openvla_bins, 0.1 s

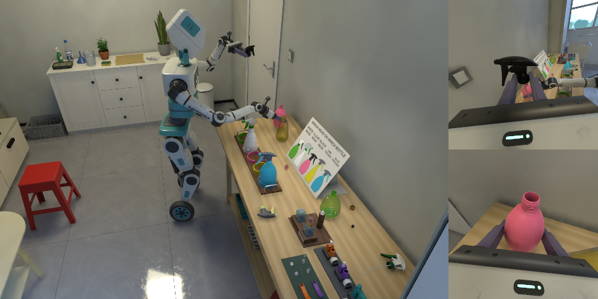R 415 -227 2345, 77 25 59, 42 51 -75, 87. L 168 -677 2316, 67 56 -48, -73 40 -56, 31. Base. Camera 1239, -2 -82 -57

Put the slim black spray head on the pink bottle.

114 122 128 128 122 124 162 132 133 113 129 138 135 50 128 128 128
